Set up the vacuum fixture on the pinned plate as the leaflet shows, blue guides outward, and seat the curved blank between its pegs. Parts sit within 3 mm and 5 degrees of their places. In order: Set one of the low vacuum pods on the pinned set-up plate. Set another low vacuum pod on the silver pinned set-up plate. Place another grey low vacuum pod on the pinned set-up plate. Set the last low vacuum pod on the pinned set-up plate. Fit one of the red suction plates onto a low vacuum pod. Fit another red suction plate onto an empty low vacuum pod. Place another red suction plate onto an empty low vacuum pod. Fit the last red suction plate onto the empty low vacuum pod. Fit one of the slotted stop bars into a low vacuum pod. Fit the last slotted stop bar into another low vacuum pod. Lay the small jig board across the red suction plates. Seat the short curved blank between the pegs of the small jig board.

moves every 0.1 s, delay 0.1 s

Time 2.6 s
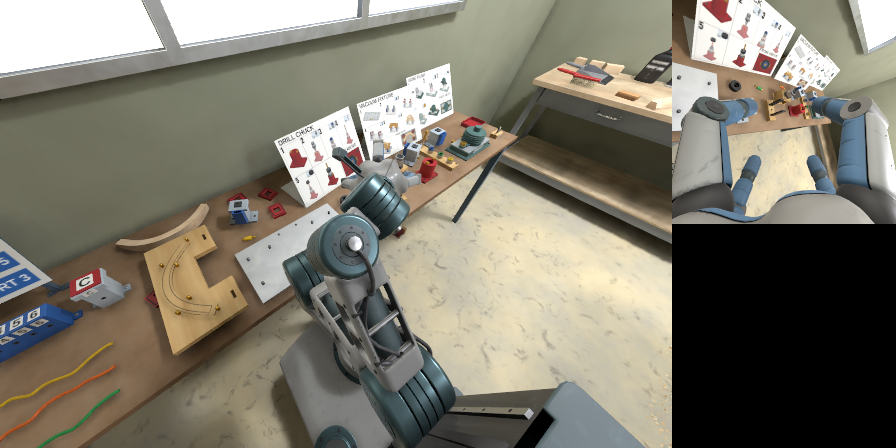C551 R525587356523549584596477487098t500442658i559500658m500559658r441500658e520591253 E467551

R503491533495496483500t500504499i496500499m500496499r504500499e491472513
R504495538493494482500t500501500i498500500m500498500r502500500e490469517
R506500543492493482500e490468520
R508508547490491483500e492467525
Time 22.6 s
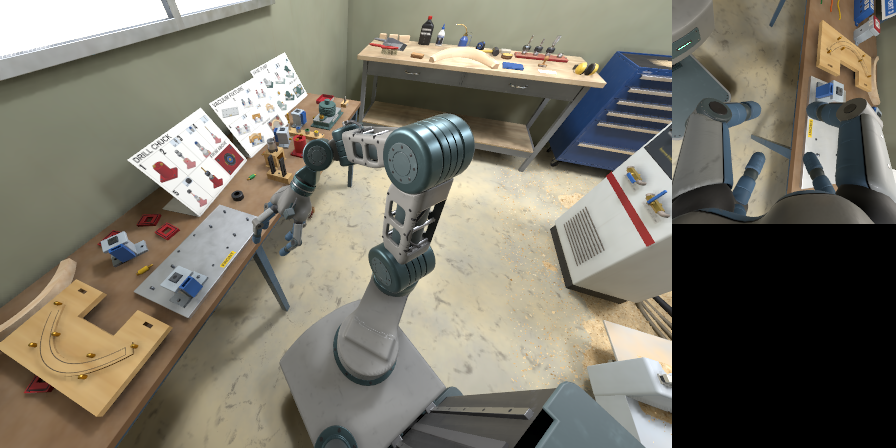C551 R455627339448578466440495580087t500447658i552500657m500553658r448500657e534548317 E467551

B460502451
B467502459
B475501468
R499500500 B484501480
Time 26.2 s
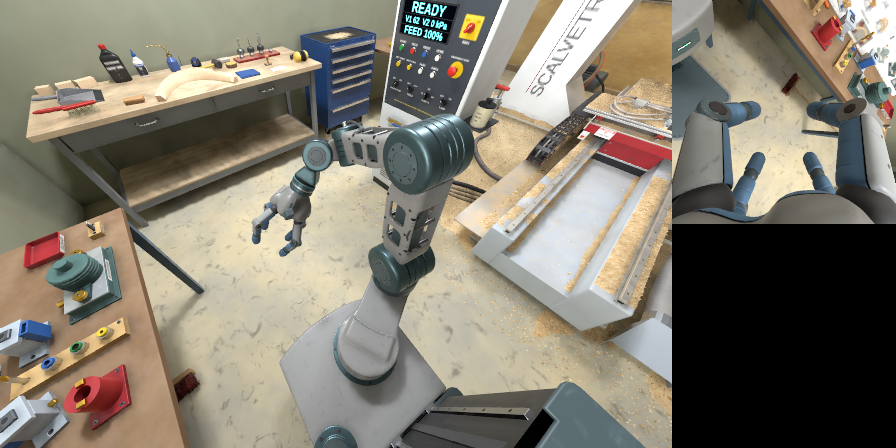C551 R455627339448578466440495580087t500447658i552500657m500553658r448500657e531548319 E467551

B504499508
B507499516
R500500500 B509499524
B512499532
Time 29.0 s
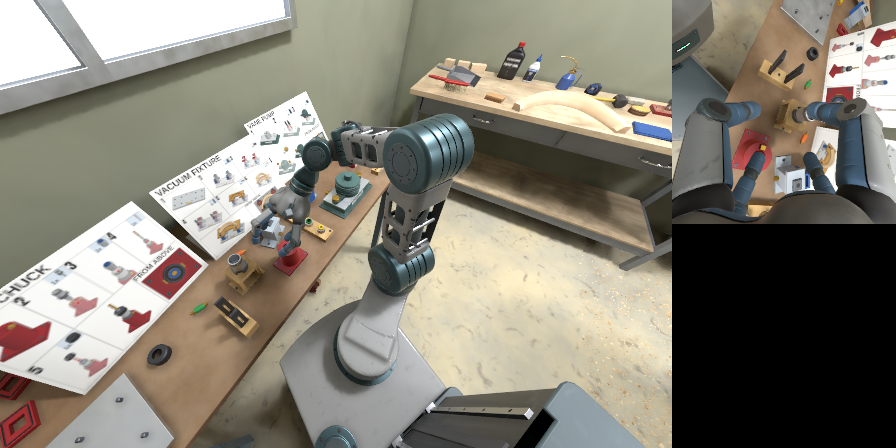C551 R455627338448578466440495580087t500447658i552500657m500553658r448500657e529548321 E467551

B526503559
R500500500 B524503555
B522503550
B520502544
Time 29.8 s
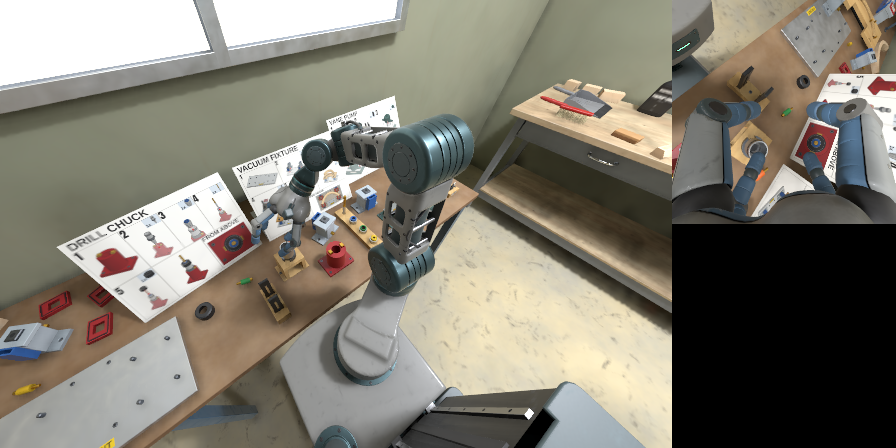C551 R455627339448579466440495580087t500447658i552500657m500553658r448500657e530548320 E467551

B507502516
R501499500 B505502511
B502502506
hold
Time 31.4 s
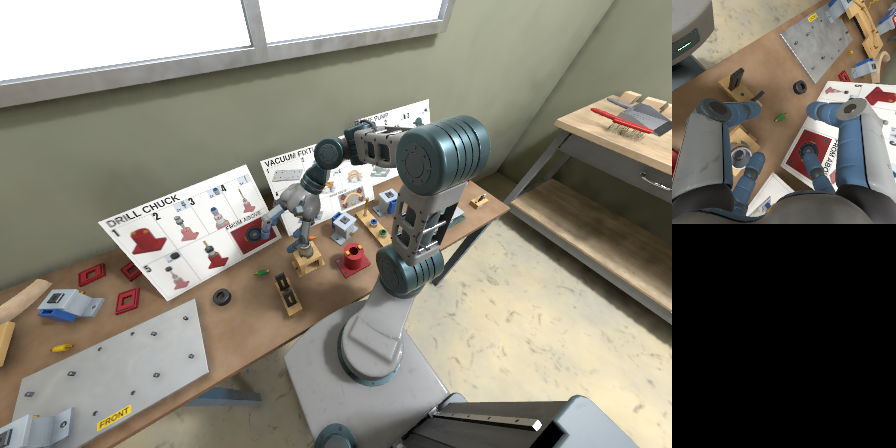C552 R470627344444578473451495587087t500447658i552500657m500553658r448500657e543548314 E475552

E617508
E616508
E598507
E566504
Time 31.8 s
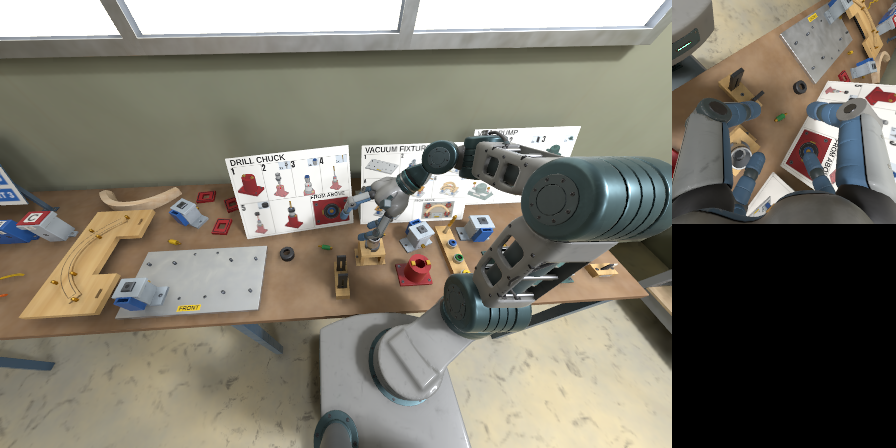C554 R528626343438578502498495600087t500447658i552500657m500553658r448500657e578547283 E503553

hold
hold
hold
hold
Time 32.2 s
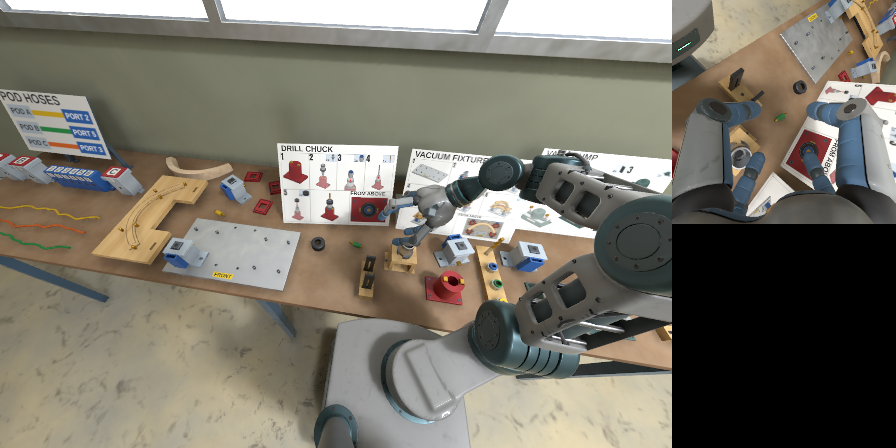C554 R541626339439578510510495599087t500447658i552500657m500553658r448500657e584547273 E510554

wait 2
R508501504500503500500t500498500i503500500m500502500r497500501
R516501508500507500500
R520500509500512500500
R519499508500516500500
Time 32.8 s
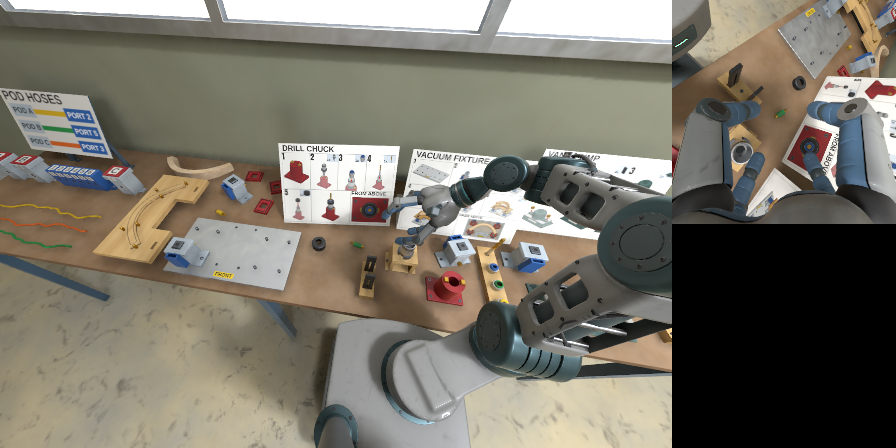C554 R545626341440578514517495598090t500445658i554500657m500554658r446500658e584547272 E510554

R517498505500518500500m500501500
R516497504500518500500
R516496503499518500500
R516495502499519500500
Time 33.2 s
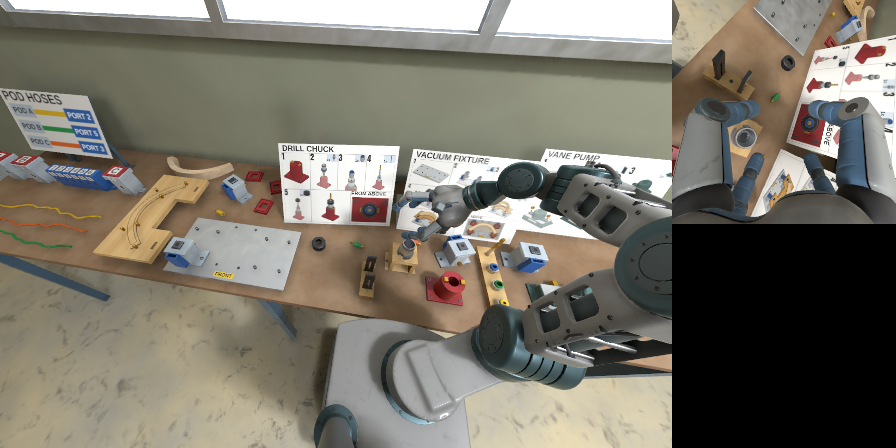C554 R553625344445578529542496591091t500445658i555500657m500555658r445500658e583547263 E510554

R516494501500519500500
R515494500500519500500
R515494500500519500500
R515494500500519500500
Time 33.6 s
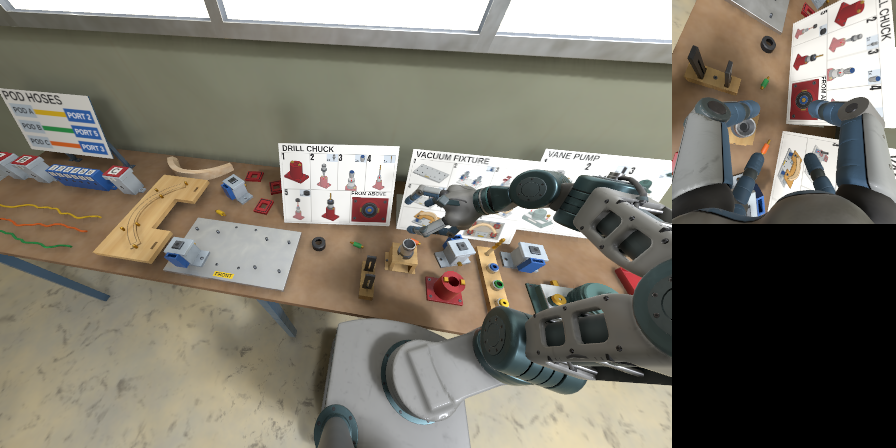C554 R560623345455578543566497575091t500445658i555500657m500555658r445500658e580547252 E510554

R515493498500519500500
R515493498500519500500
R515493498500518500500
R515493498499518500500
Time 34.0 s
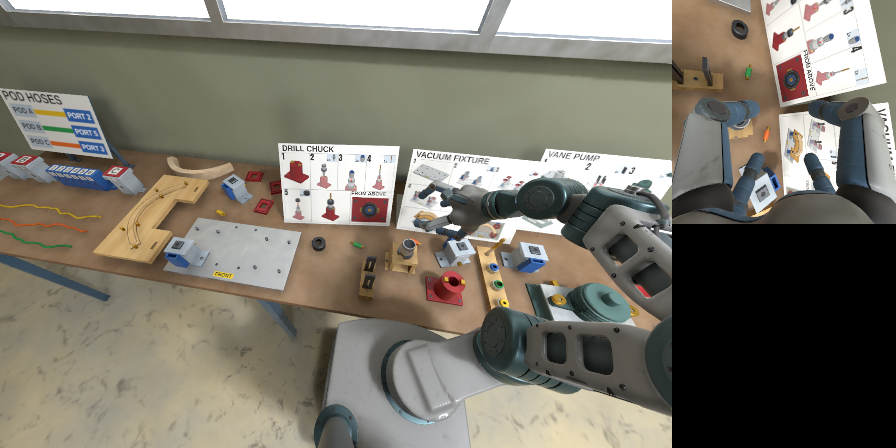C554 R567620344469578554584497554091t500445658i555500657m500555658r445500658e576550242 E510554

R514494497499519500500e500509479
R514494497500519500500e503510479
R515494497500519500500e508510481
R515494497500519500500e516508484
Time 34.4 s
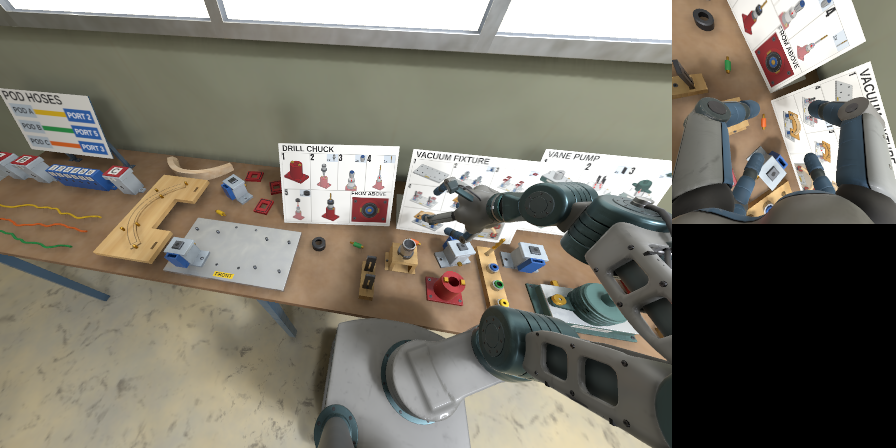C554 R574617343484578560596498528091t500445658i555500657m500555658r445500658e577554234 E510554

R515495496500519500500e522507488
R516496496500519500500e525505493
R515498496499519500500e528503500
R515499496499519499500e530499507
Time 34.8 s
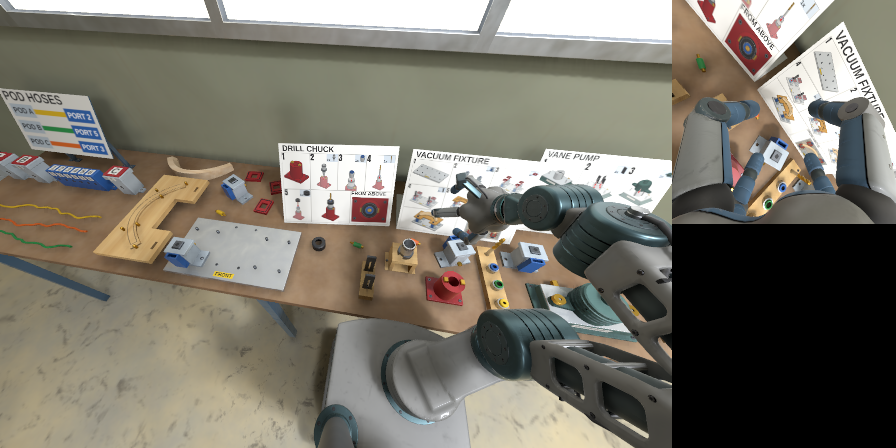C554 R581615342501579562600499500091t500445658i555500657m500555658r445500658e587556230 E510554

R516501496500519499500
R515504496500519499500
R514508497500519500500e507485517
R512510498500519500500e493477518
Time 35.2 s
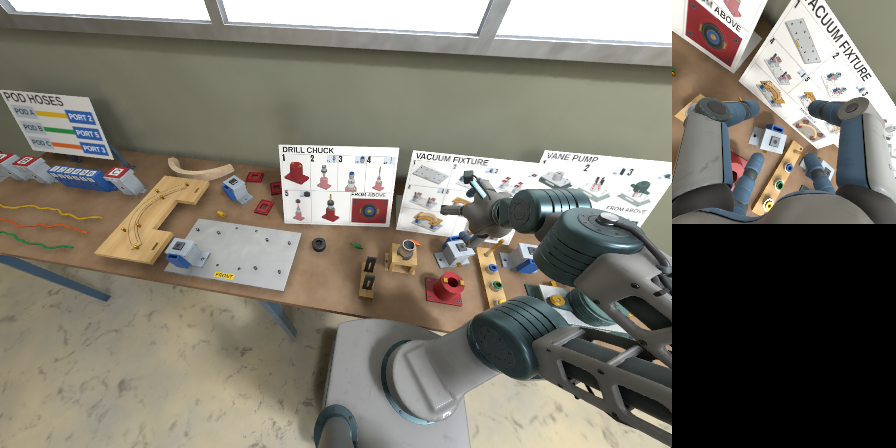C554 R588617339517579559596499473091t500445658i555500657m500555658r445500658e596555235 E510554

R509514496500519499500e489484521
R506515500500518499500
R505517501499518500500
R502517500500519500500
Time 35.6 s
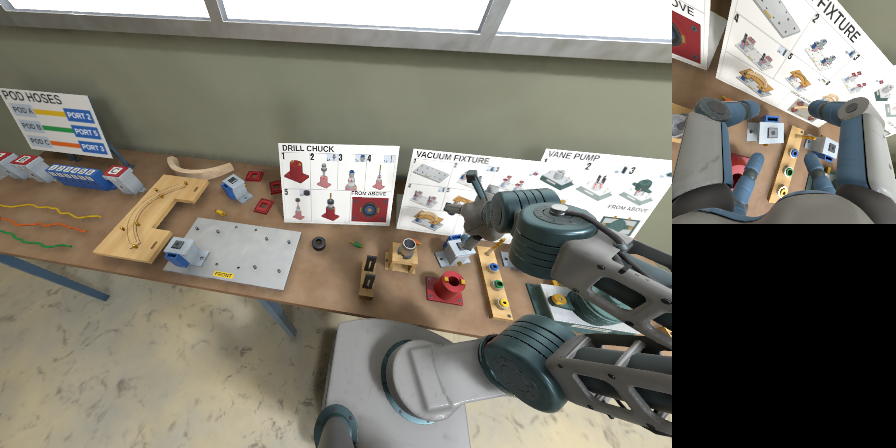C554 R592622338533579552585499447091t500445658i555500657m500555658r445500658e591548245 E510554

R501518500500519500500
R500518502500518500500
R500517502500519500500
R499517502500519500500
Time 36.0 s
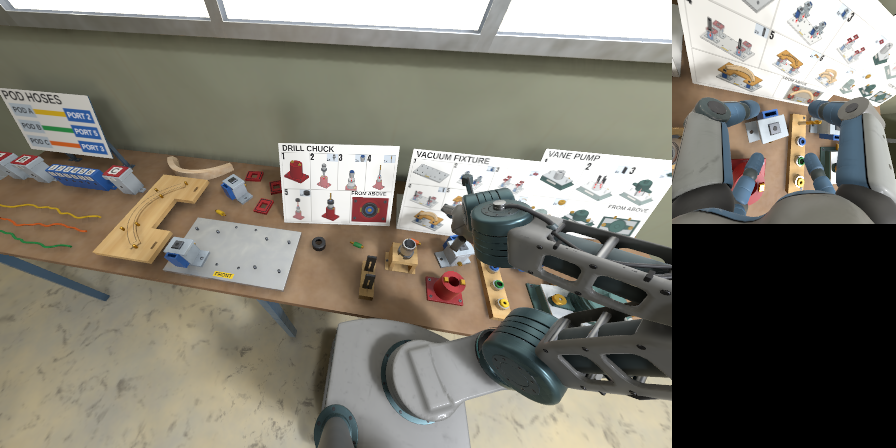C554 R593629339546579541567499426091t500445658i555500657m500555658r445500658e584547259 E510554

R498517502500519500500
R497517503500519500500
R497518503500518500500
R497518503500518500500
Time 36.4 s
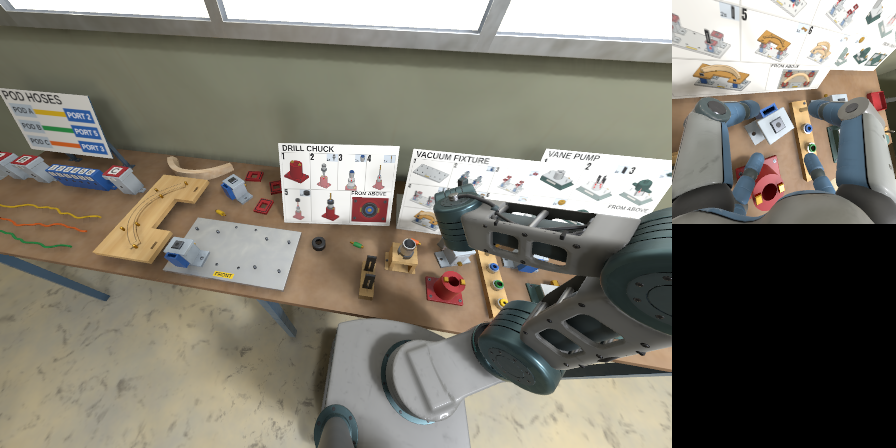C554 R592637339556579526543500410091t500445658i555500657m500555658r445500658e575548273 E510554

R497518503500518500500
R497520504500516500500
R497521504500511500500
R498519503500506500500
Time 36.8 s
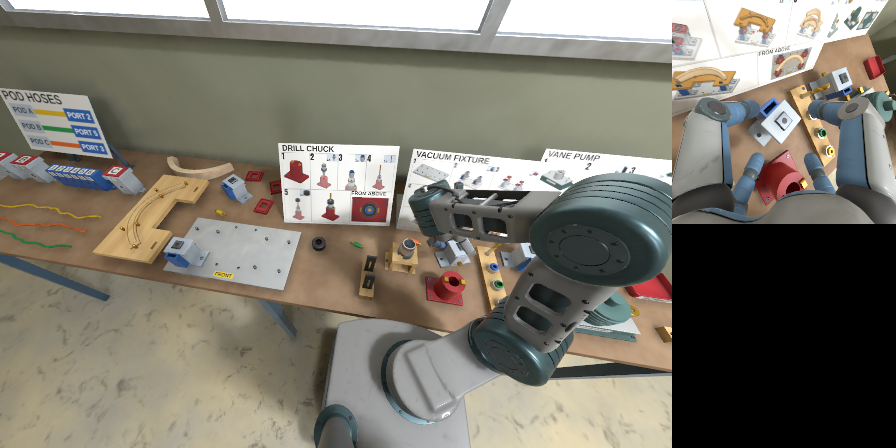C554 R591645340561579511519499402091t500445658i555500657m500555658r445500658e567551286 E510554

R499512502
R499504501501501501500
R500500500
hold
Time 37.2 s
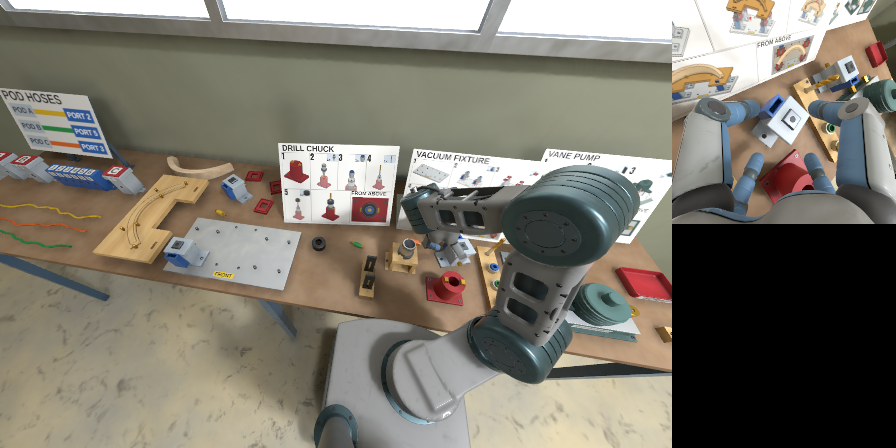C554 R591649341561579509515500401091t500445658i555500657m500555658r445500658e566552288 E510554

R501501500
R506508501
R513517502
R518523503
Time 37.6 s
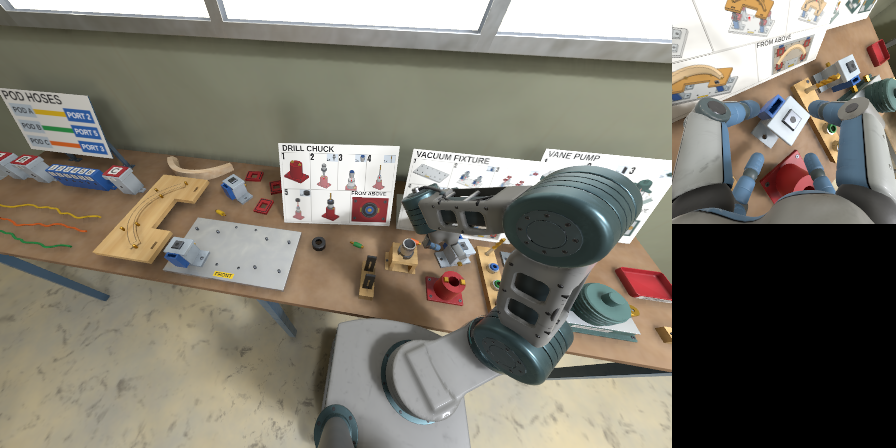C554 R593652341561579510515500401091t500445658i555500657m500555658r445500658e566553290 E510554

R520525503500499500500e502512510
R516521503e502512508
R511514502
R505507501
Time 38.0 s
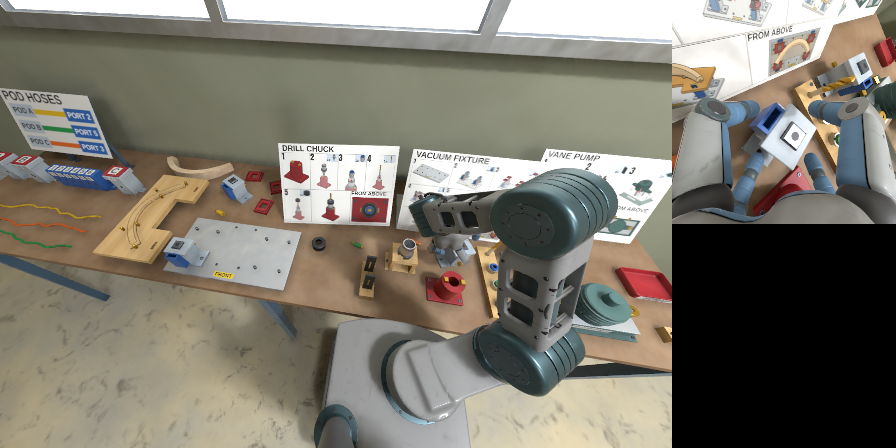C554 R600661343561579510516500401091t500445658i555500657m500555658r445500658e567558294 E510554

R502502500500500500500
hold
Rt500506500i494500500m500494500r506500500
Rt500512500i488500500m500488500r512500500
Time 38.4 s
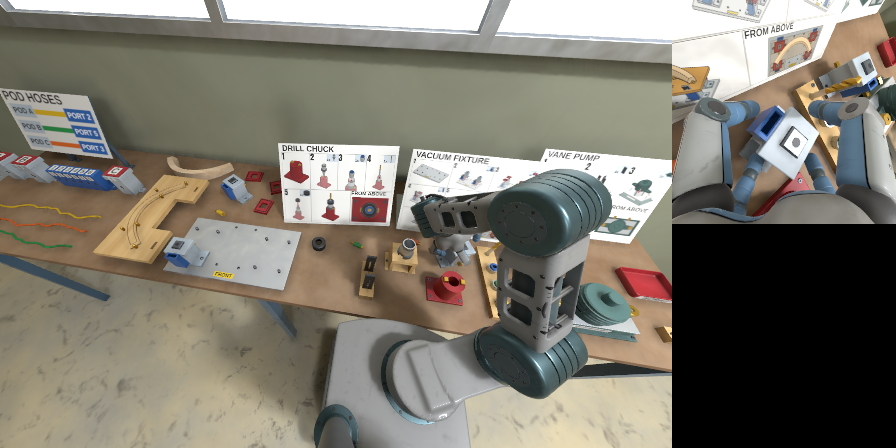C554 R601662343561579510516500401091t500445658i555500657m500555658r445500658e567558294 E510554

Rt500512500m500488500r512500500
Rt500503500i497500500m500497500r503500499
Rt500505499i492500499m500491498r509500498
Rt500513496i481500495m500479494r519500494
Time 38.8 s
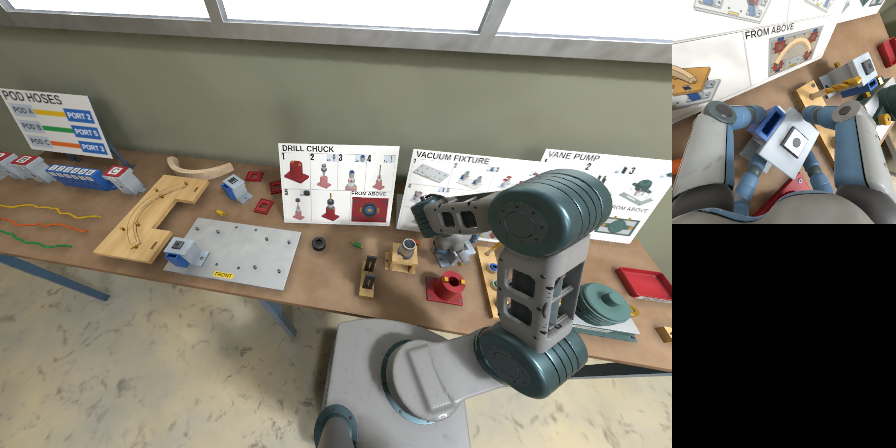C554 R601662343561579510516500401074t500454658i546500657m500547658r455500658e567558294 E510554

Rt500521493i469500489m500467488r531500489
Rt500521493m500468488
Rt500520494i487500495m500469489r520500493
Rt500518495i490500496m500472490r518500494
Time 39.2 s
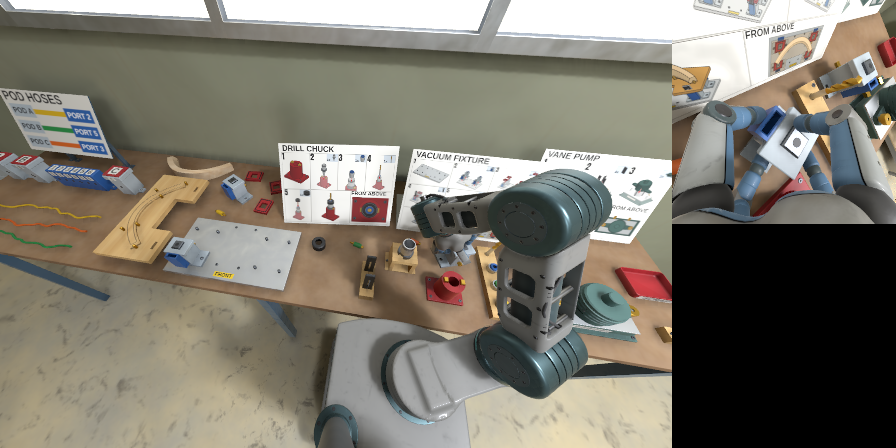C554 R601662343561579509516500401070t500456657i530500653m500545657r464500655e567558294 E510554

Rt500517495i492500497m500473491r516500495
Rt500516495i493500497m500474491r515500495
Ri493500498m500475492
R500498500t500515496i494500498r514500496
R500492500
R500484500
R499480499
R499480499i495500498r512500496
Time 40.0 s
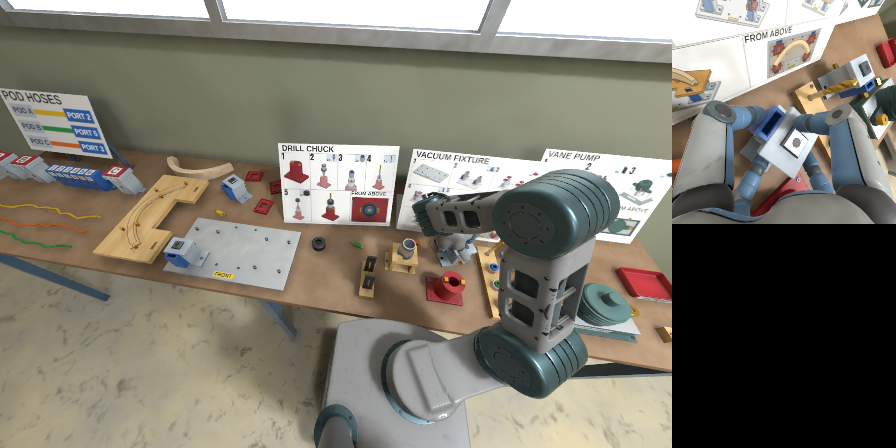C554 R601659343561579510516500401070t500456657i530500653m500545657r464500655e568556291 E510554

R499487500
hold
Rm501476492
hold
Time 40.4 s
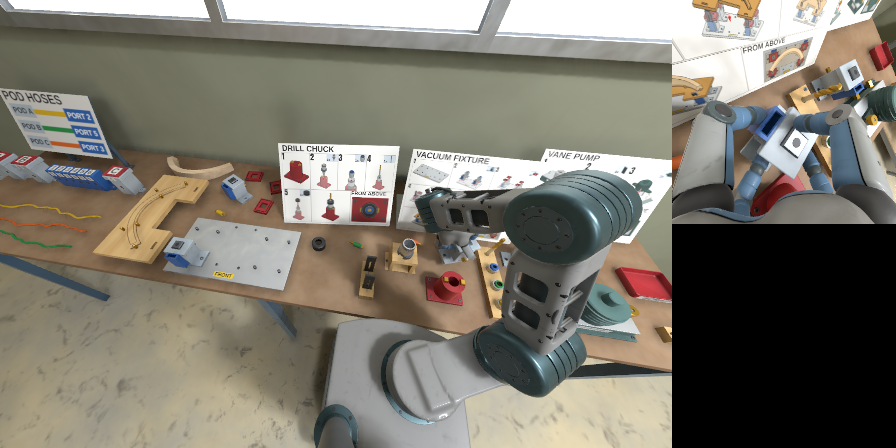C554 R601655343561579510516500401070t500456657i530500653m500545657r464500655e569555290 E510554

R499496500
R498486500500499500500
R495474499500497500500
R487463498500493500500
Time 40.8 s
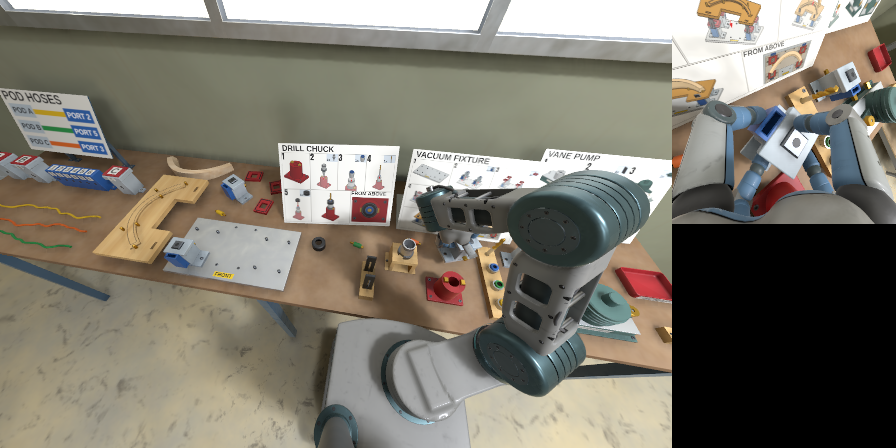C554 R600650343560579511518500402070t500456657i530500653m500545657r464500655e570553286 E510554

R479457499500488500500
R474459499500484499500
R472466497499482499500
R470472497499481500500m501475492r511500497
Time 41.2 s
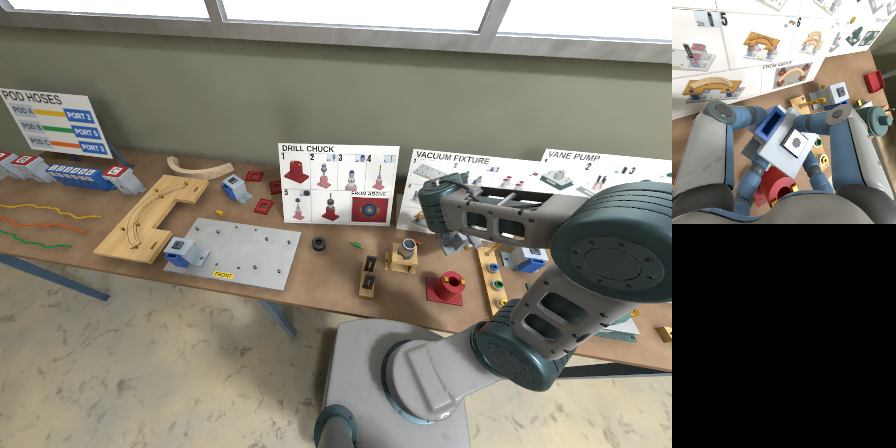C554 R590633342557579524539500408070t500456657i530500653m500545657r464500655e574548275 E510554

R467475497500481500500m501475492
R465478497500481500500m501475492
R464481497499481500500m502475492
R463484497499481500500m502476492
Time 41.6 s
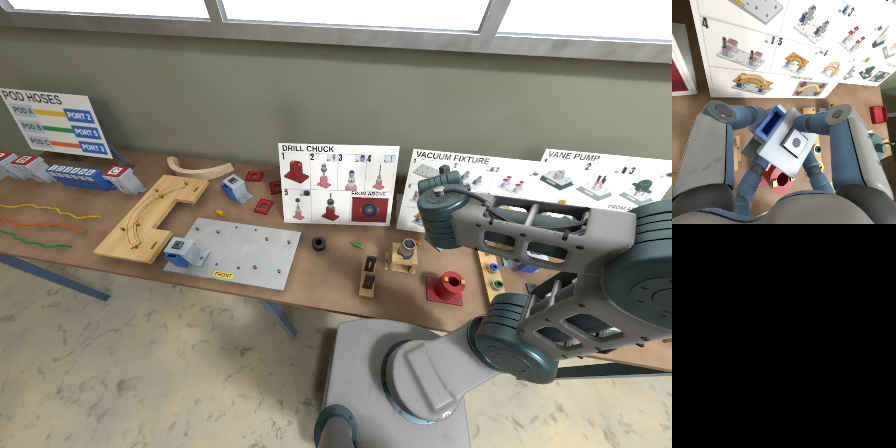C554 R575624342547579539564500423070t500456657i530500653m500545657r464500655e579547269 E510554

R462485496500481500500m502476492
R461488495500481500500m502476492
R461490495500481500500m502476492
R461491496500481500500m502476492
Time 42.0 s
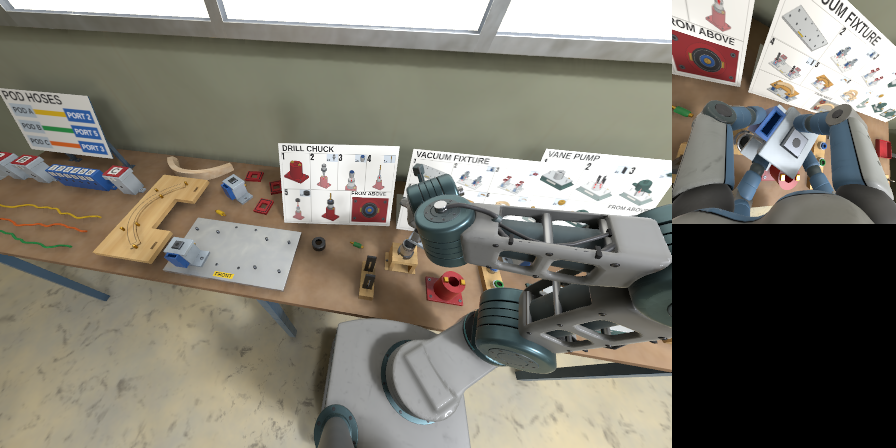C554 R558620340534579551583500444070t500456657i530500653m500545657r464500655e582547269 E510554

R461492495499481500500m502476492e505501512
R461494495499481500500m502476492e504501517
R461496495500481500500m502476492e501501515
R460497494500481500500m502476492e498500512
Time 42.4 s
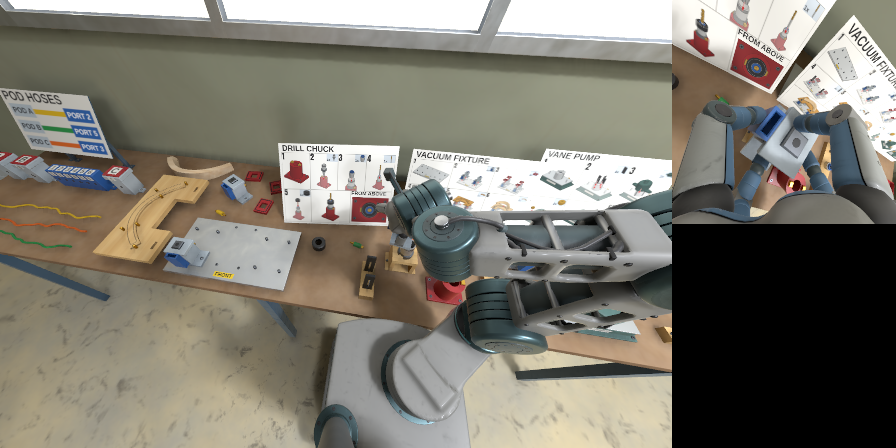C554 R541617339519579558595500470070t500456657i530500653m500545657r464500655e583547274 E510554

R460497494500481500500m502476492e497500512
R461498495500481500500m502476492e497501512
R461500495500481500500m502476492
R461500494500481500500m502476492r510500497
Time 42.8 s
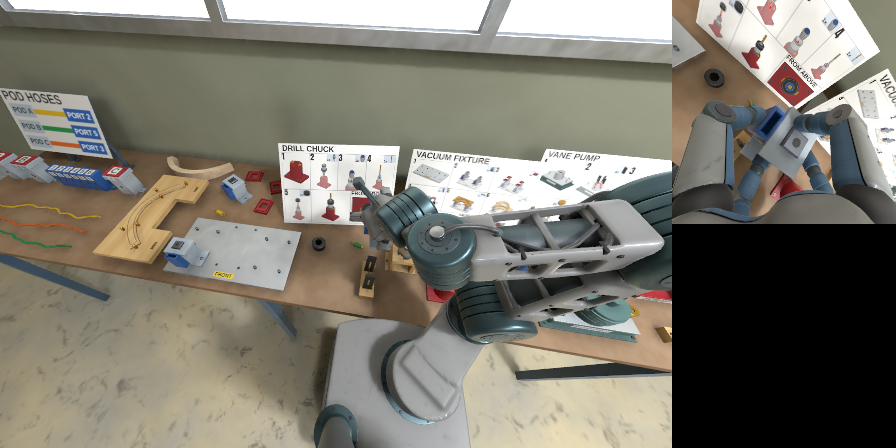C554 R523618337502580561600499498070t500456657i530500653m500545657r464500655e581547279 E510554

R461500494499481500500m502476492
R461501494499481500500m503476492
R461502494500481501500m503475492
R461503494500480501500m503475492
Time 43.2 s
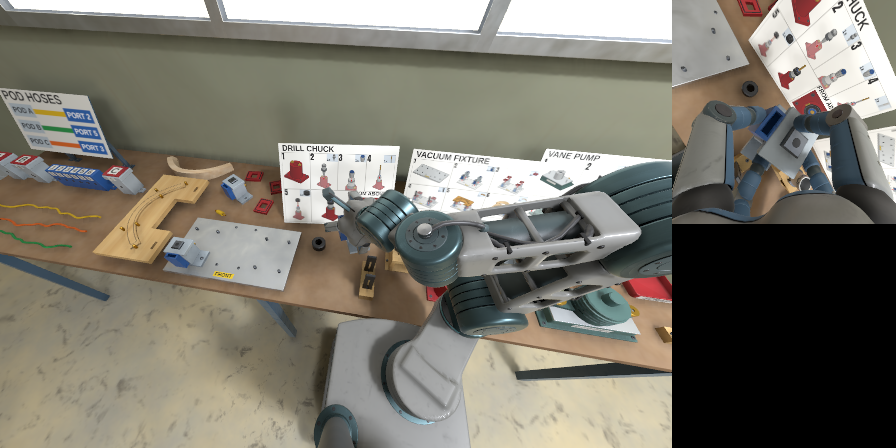C554 R506619335485580558597499526070t500456657i530500653m500545657r464500655e578547282 E510554

R462504495500480500500m503475492
R462504495500481500500m503475492
R462505495500481501500m503475492
R462506495500481501500m503475492
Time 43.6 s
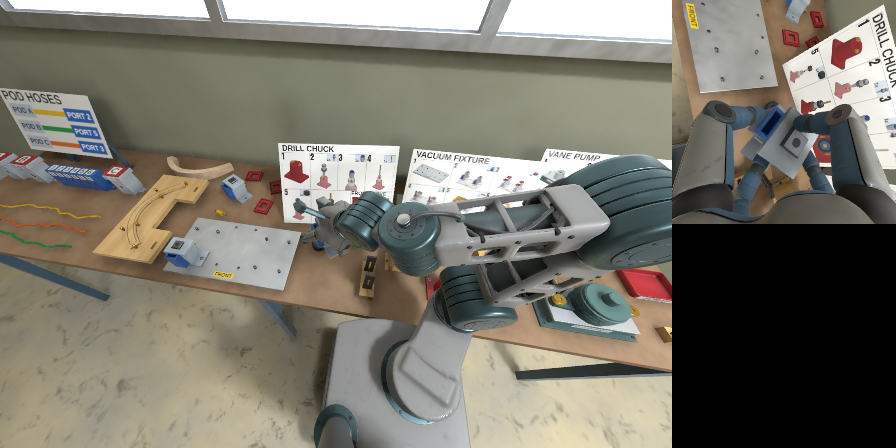C554 R489622333469580551585499553070t500456657i530500653m500545657r464500655e573547284 E510554

R463506495500481500500m503475492
R462507495500480500500m503475492
R462508496500480501500i496500499m503475492
R463509496500481501500m503475492
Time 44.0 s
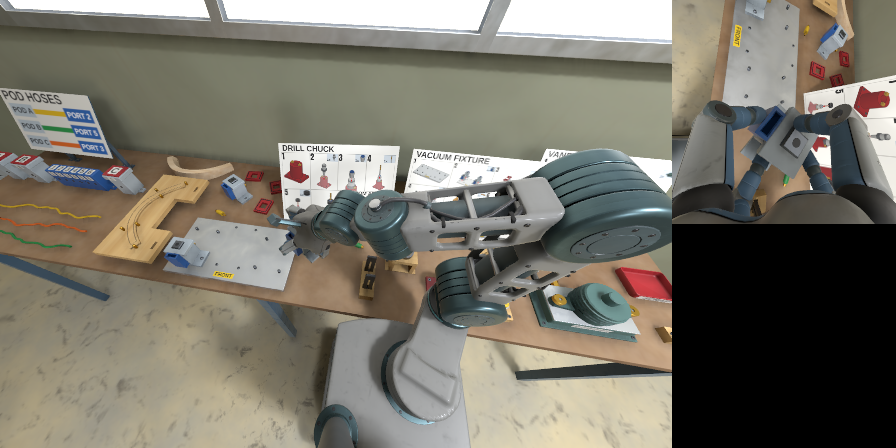C554 R472626331456581540566499575070t500456657i530500653m500545657r464500655e564547287 E510554

R463510496500481501500m503475492
R464513496500481501500m503475492
R464514497501481501500m503475492
R465518497501481500500m503475492
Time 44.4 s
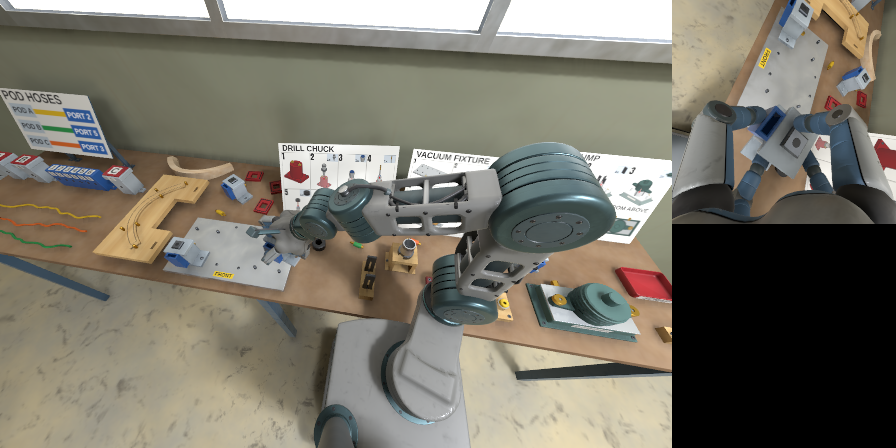C554 R455633328447581526543499590070t500456657i530500653m500545657r464500655e551548291 E510554

R466522497500481500500m504475492
R470531497500484501500m504476492
R475536498500488501500m504476492
R485533499m504476492
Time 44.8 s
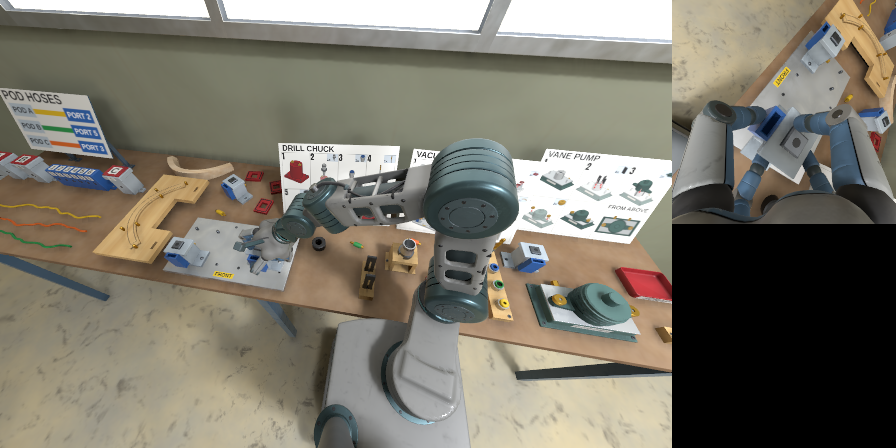C554 R442646327442581512520500598070t500456657i530500653m500545657r464500655e535552299 E510554

R495525500500498501500m504476492r509499498
R501512500m504475492
Rm504475492
Rm504476492
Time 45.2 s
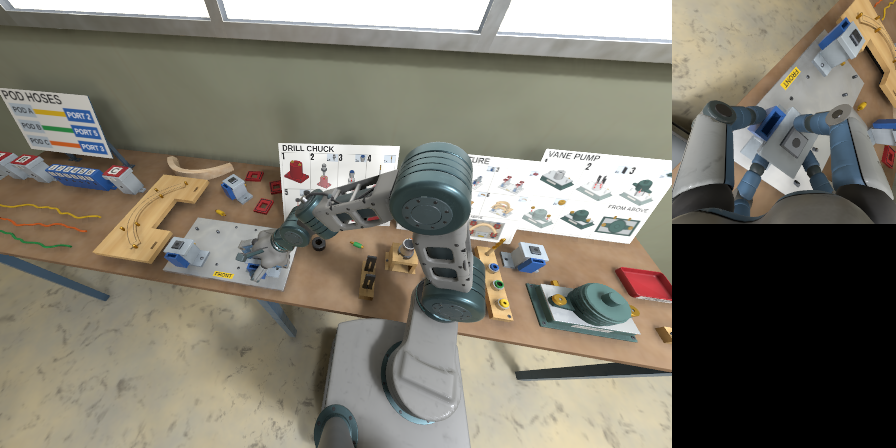C554 R440653327442580511518500598070t500456657i530500653m500545657r464500656e530554301 E510554

Rm504476492
Rm504476492
Rt500514496m504476492r508499498
R501500500501500499500m504476492
R502502500m504476492
R501505499501500499500m504476492
R501506499m504476492
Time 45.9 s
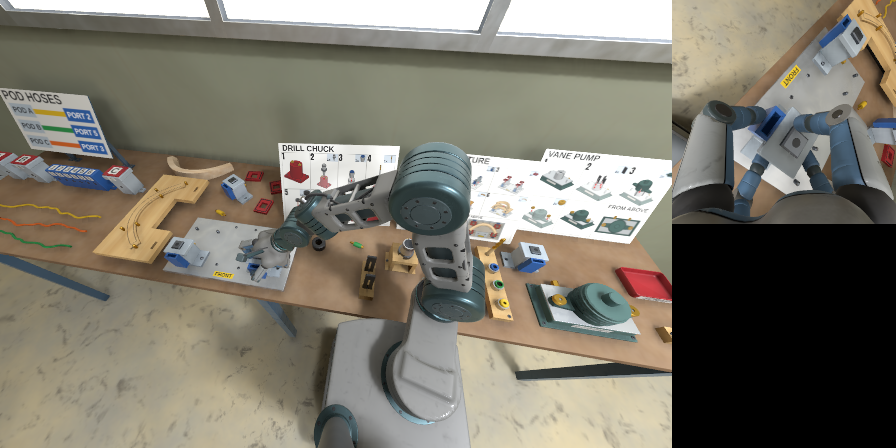C554 R441654327443581512518499598070t500456657i530500653m500545657r464500656e529555301 E510554

R501507499m504476492
R501507501m504476492
R501504500m504476492
R501501500m504476492
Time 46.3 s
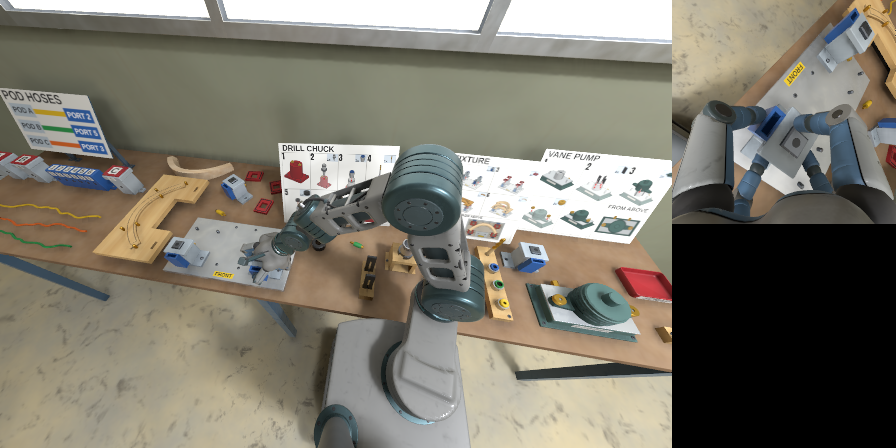C554 R440658327443581512518499598070t500456657i530500654m500545657r464500656e527556302 E510554

Rm504476492
Rm504476492
Rm504476492r508499498
R501501500t500507498i498500499m502488497r504500499
R500500500t500499500i499500500m500499500r499500500
Rt500498500i502500500m500502500r498500500
Rt500496500i504500500m500504500r496500500
Rt500491500i517500502m500509500r486500501
Rt500490500i519500503m500509500r484500501
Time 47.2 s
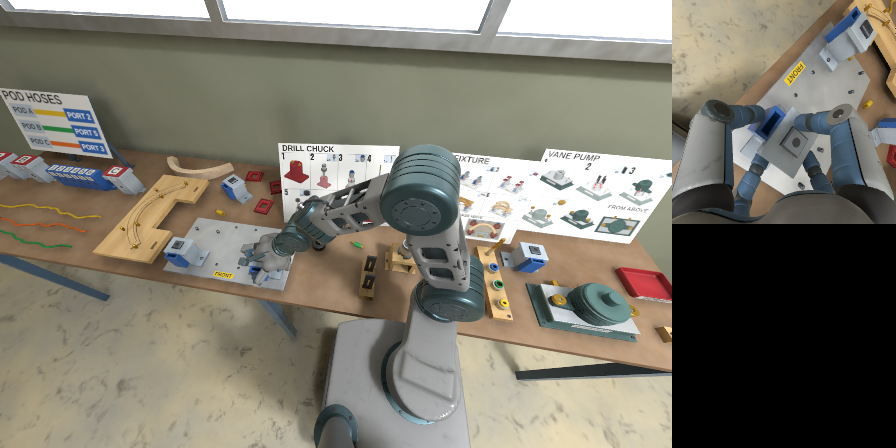C554 R440658327443581512518498598077t500452657i533500654m500548658r461500656e527556302 E510554

Rt500496500i517500503m500504500r488500501
Rr494500501
R503496500i505500501
R509487498
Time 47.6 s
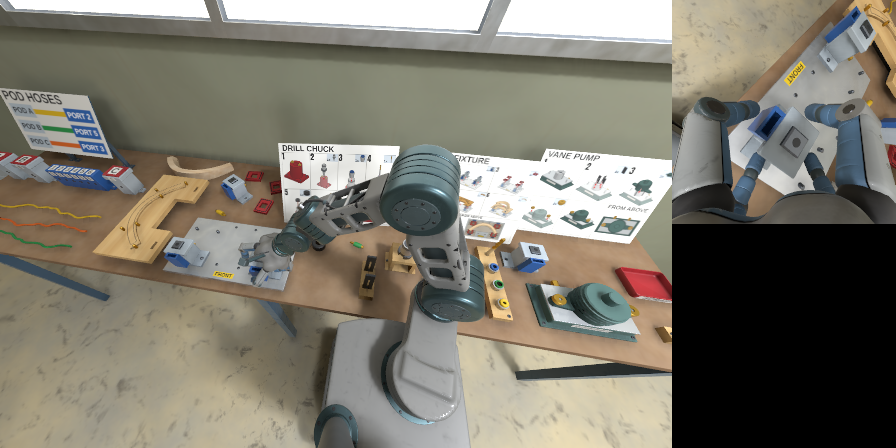C554 R440658327443581512518498598089t500446657i551500657m500554658r448500657e528555302 E510554

R515479497t500499500i503500500m500501500r498500500
R518475496
R521477497i502500500
R527483499500501499500
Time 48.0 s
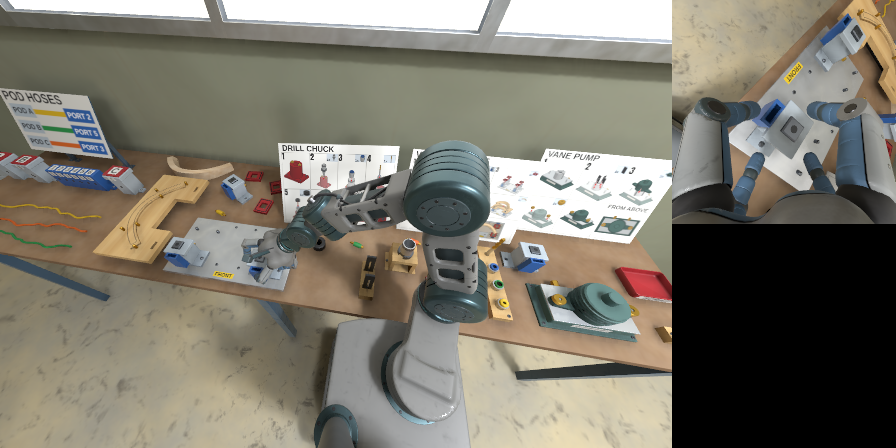C554 R447649326443581512518498598089t500446657i554500657m500554658r446500657e539551298 E510554

R535487500499503498500
R545489501499506497500
R552489502499510496500
R555489502498513495500
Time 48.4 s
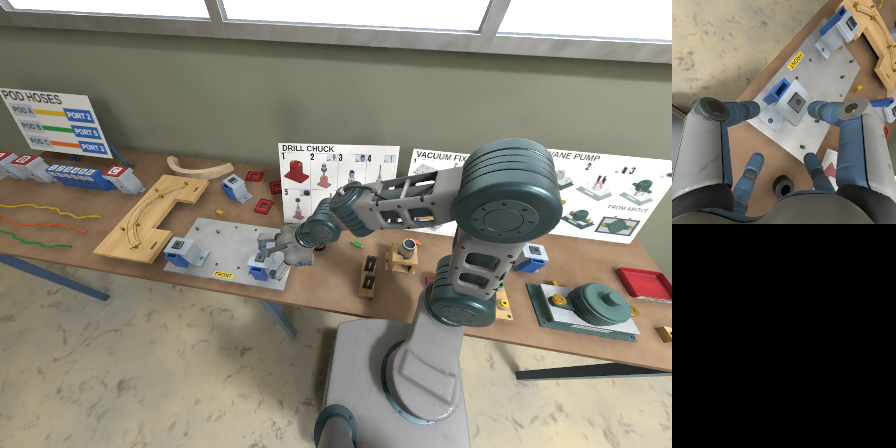C554 R464644326446583515525498597090t500446657i554500657m500554658r446500657e555547291 E510554

R555490502497515494500
R555491502497515494500
R555492502497515494500
R555492503497516494500e534500474
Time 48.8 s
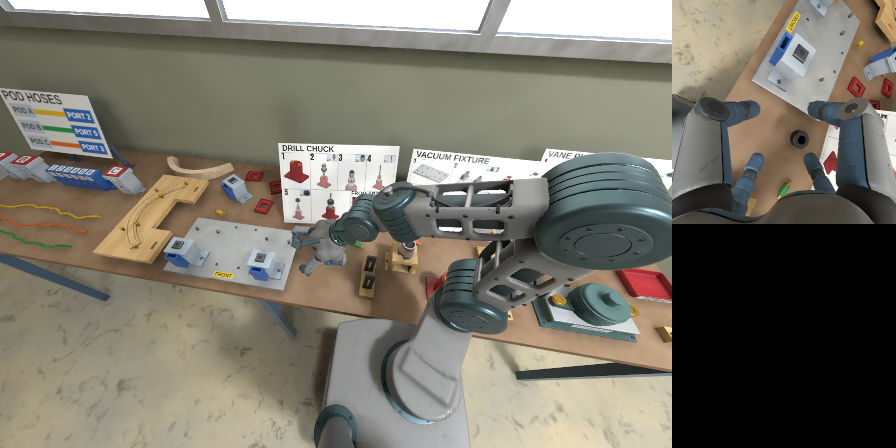C554 R488639327456587523545499590090t500446657i554500657m500554658r446500657e573547281 E510554

R555492503497516494500e529500471
R555492502496515494500
R555493502496515495500
R555495503496515495500e517502469
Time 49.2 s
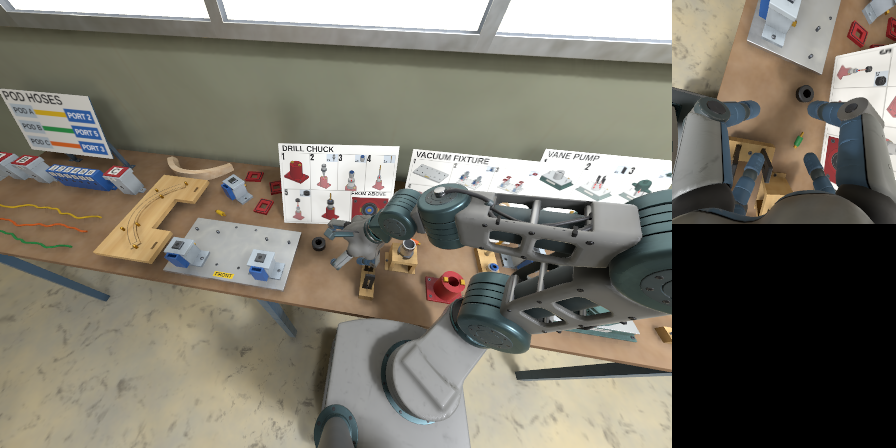C554 R512636327469591527563499577090t500446657i554500657m500554658r446500657e585548268 E510554

R556495503496516495500
R556494502495516496500
R555495504495515496500
R556496504495515496500
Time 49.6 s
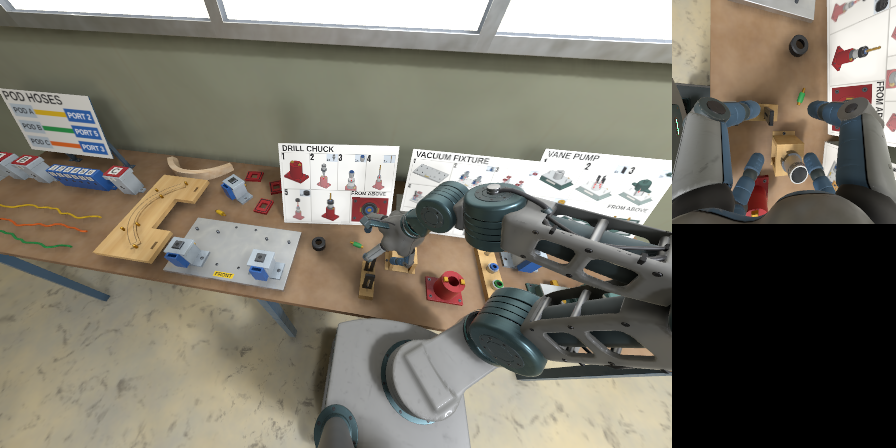C554 R536634328480594527579500561090t500446657i554500657m500554658r446500657e589548255 E510554

R556496503495515496500
R556497503494515496500
R555497504494515497500
R555498504494515497500
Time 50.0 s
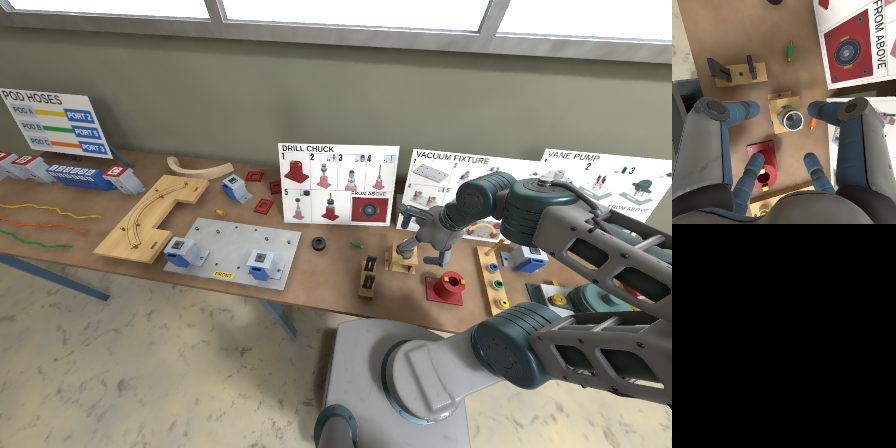C554 R560633329490597522591500542090t500446657i554500657m500554658r446500657e586548248 E510554

R556498504495515497500
R556498504495515498500
R556498504494516498500
R556499504494516498500
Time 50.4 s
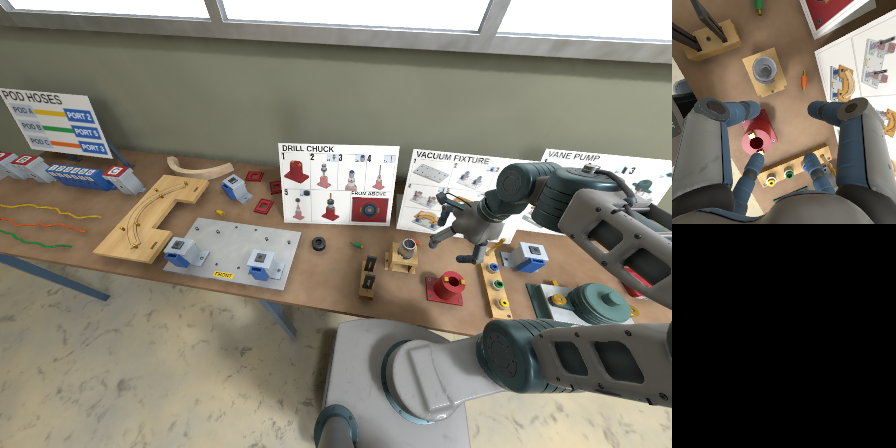C554 R584631330496599516598501521090t500446657i554500657m500554658r446500657e583547252 E510554

R556500504494515498500
R556501504494515499500
R556501505494515499500
R556502505495515499500
